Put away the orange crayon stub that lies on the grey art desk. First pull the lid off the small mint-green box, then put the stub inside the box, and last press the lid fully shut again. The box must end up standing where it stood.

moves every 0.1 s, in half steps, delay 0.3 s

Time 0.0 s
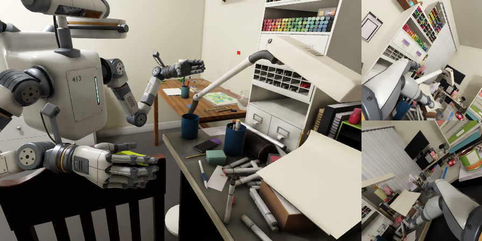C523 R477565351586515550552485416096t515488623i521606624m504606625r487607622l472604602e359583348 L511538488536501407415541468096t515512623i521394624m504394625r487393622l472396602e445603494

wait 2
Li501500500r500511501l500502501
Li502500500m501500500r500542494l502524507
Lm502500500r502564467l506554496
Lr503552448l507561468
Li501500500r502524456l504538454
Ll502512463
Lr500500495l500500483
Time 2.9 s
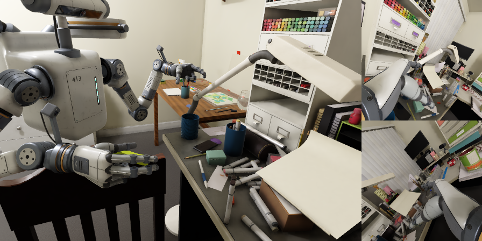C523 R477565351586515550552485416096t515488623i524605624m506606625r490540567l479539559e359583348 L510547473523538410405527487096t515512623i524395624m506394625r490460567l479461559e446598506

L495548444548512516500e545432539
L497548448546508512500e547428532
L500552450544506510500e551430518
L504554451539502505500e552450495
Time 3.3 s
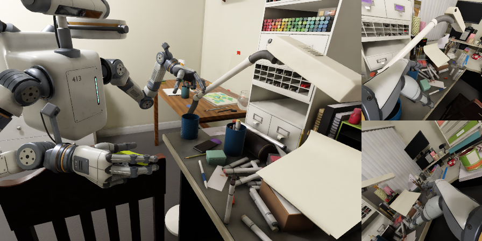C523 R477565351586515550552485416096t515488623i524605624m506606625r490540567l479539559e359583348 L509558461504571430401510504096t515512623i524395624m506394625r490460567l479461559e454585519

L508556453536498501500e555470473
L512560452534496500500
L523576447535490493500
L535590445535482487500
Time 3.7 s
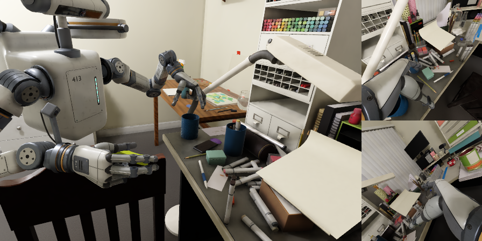C523 R477565351586515550552485416096t515488623i524605624m506606625r490540567l479539559e359583348 L509570452496590457400500508096t515512623i524395624m506394625r490460567l479461559e465571523

L552594451528478482500
L567594457520478479500
L577584470512484482500
L580574480505492489500
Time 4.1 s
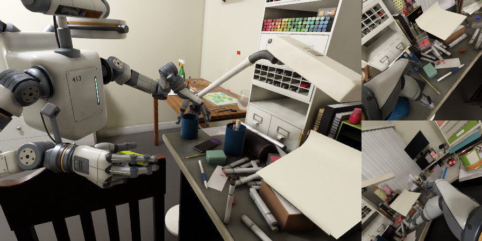C523 R477565351586515550552485416096t515488623i524605624m506606625r490540567l479539559e359583348 L515586442503598482400503499096t515512623i524395624m506394625r490460567l479461559e476573509

L563552490
L540532495
L524520499
L516512500
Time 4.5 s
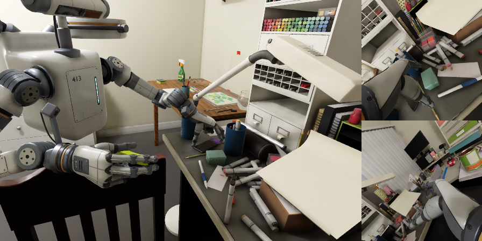C523 R477565351586515550552485416096t515488623i524605624m506606625r490540567l479539559e359583348 L532603436516598494402515488096t515512623i524395624m506394625r490460567l479461559e477579498

L508506499
hold
hold
hold
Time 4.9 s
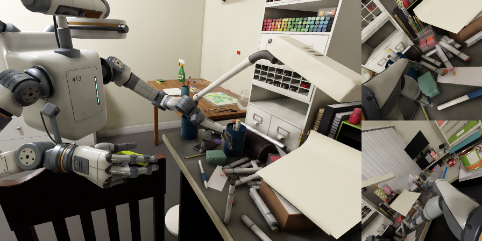C523 R477565351585515550552485416096t515488623i524605624m506606625r490540567l479539559e359583348 L539608435516598494402516488096t515512623i524395624m506394625r490460567l479461559e477580496

R500494502500496498500t500511501i500492501m500488500 L502508502503498510500t500495501i500508501m500505500
R502486504499492494500 L506516503509498519500
R505480507501488490500t500507501i500493501m500495500 L506522503509498521500i500507501m500505500
R506472511500482484500t500501500m501500500 L504524503507500519500t500493500i500505500m500505500
R508466513501472480500t500507501i500496501m500496500r500500498 L502520502504500512500i500505500m500505500
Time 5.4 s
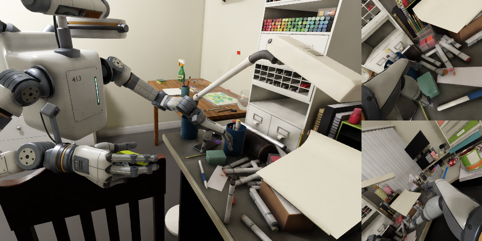C523 R477565351585515551553485416096t515490624i524603625m506604625r490540567l479539559e359582348 L539609435514599495402513488096t515511623i524397625m506395625r490460567l479461559e478580495

R510460517501464478500t500502500i500498500m500497500r500500499 L502514500t500494500m500505500
R510458517501462478500t500510501i500496500m500495500r500501498l500500499 L500508500t500494500i500504500m500505500
R510462513503464479500t500498499i500500499m500501500r500501500l500501500 Lt500493500i500504500m500505500
R509466511506464483500m500501500e542458468 L500500500t500494500i500504500m500505500
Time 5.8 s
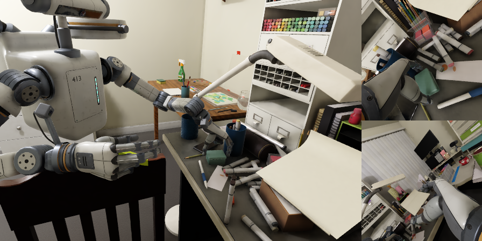C523 R478559354578505563562479425083t515498625i524596626m507596625r490540567l479539559e360574341 L540614436501600500401500487084t515503624i524406626m506402625r490460567l479461559e479579491

R509468511504466487500r500500501l500500501 Lt500494500i500504500m501505500
R507476511503474494500t500498500 Lt500499500i500499500m501505500
R505486509504484498500 Lt500497500i500501500m500501500
R505492505502490498500 Lt500486500i500506500m500505499r500500498l500499499
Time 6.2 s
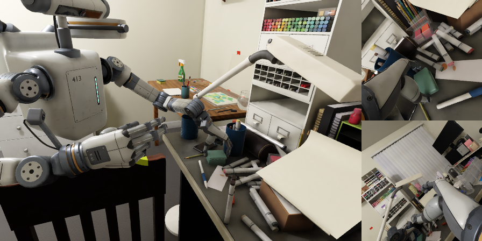C523 R480549358557492582577469444078t515502624i524594625m506594625r490541566l479539559e368560331 L540615436500600500401500487073t515497624i524410625m506408625r490460567l479461559e479580491

R502494504502492498500 Lt501474499i499512500m499510499r500500497l500500497
Lt502468496i499515500m500515498
Li499515500r500500497l501500497
Lt502469496i499517500m500516498r500500497
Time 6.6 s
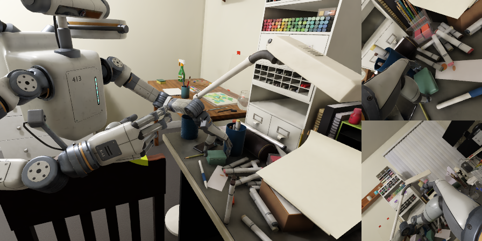C523 R481546360544489589583467455080t515499624i524594625m506594625r490540566l478539560e374559329 L540615436501600500401500487071t515496624i524410625m506410625r490460566l479461559e479580491

Ll501499498
Lr500500497l500499498
R502500502
R507496505502496502500 L500484500500502500500r500499497l500500498
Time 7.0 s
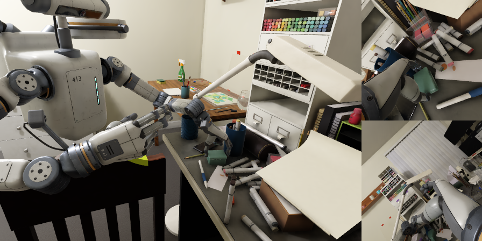C523 R481545361542488590584467456080t515500624i524594625m506594625r490540566l478539560e374559329 L540615436500600500401500487068t515493624i524410625m506410625r490460562l479461556e479580491

R511490511503490506500 L498460498498504498500
R520482516507484511500 L493432495495512495500r500499497l500499498
R527478519512478517500 L487406490491524489500
R529476520519472520500 L478392483488532485500
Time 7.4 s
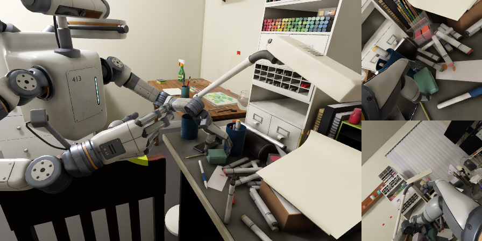C523 R481545362540487591585469458080t515500624i524594625m506594625r490540566l478539560e375559329 L540612436501600499401501488068t515494624i524411626m506410625r490459559l479460553e480579491

R531474520523470521500 L473386475486538484500i499516499r500499499l500499499
R531476520527470521500e554484495 L470388472486544482500
R529476522529472520500e548476496 L466390470488548481500
R527476525532476516500e546476498 L466392470490550481500
